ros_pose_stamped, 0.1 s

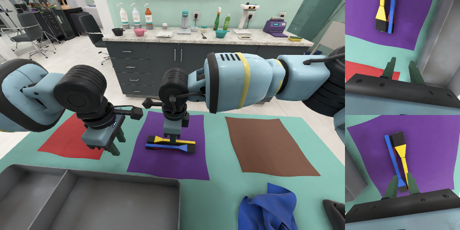R 466 -4 887, 1 1 -100, 99 -11 1, 25. L 411 168 918, 0 -1 -100, -99 11 0, 36. Base. Head 0 46. Camera 212 0 1261, 70 0 -72, 0 -100 0
right_pose: {position: {x: 0.4662, y: -0.0037, z: 0.8869}, orientation: {x: -0.744, y: -0.669, z: -0.007, w: 0.001}}
right_gripper: {position: 0.0250}
left_pose: {position: {x: 0.4107, y: 0.1681, z: 0.9182}, orientation: {x: 0.667, y: -0.745, z: 0.001, w: 0.003}}
left_gripper: {position: 0.0359}
base: {forward: 0.0000, left: 0.0000, turn_left: 0.000}
head: {pan: -0.001, tilt: 0.801}

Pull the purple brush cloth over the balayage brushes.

right_pose: {position: {x: 0.4432, y: -0.0346, z: 0.8909}, orientation: {x: -0.741, y: -0.672, z: -0.006, w: 0.000}}
right_gripper: {position: 0.0300}
left_pose: {position: {x: 0.4047, y: 0.1591, z: 0.9122}, orientation: {x: 0.667, y: -0.745, z: 0.002, w: 0.002}}
base: {forward: -0.0002, left: 0.0000, turn_left: 0.000}
